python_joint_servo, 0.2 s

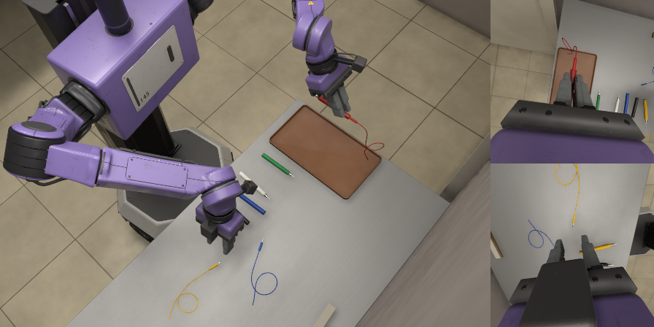R joints 147 28 29 102 -33 -82 155, 515 -258 97, 6 -23 -97, -100 1 -7, 36. L joints 128 40 68 99 -60 -83 -106, 587 145 192, 49 -6 -87, -13 -99 0, 11. Torso joints 623. Camera 793 -459 1120, -30 35 -89, 82 57 -6
right.servo_j([2.566, 0.492, 0.502, 1.780, -0.574, -1.438, 2.699])
right.gripper.move(0.036)
left.servo_j([2.235, 0.702, 1.194, 1.734, -1.048, -1.448, -1.849])
left.gripper.move(0.011)
torso.move(0.623)

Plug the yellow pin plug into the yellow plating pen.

right.servo_j([2.532, 0.373, 0.399, 1.714, -0.483, -1.457, 2.793])
left.servo_j([2.236, 0.703, 1.194, 1.735, -1.047, -1.448, -1.851])
left.gripper.move(0.000)
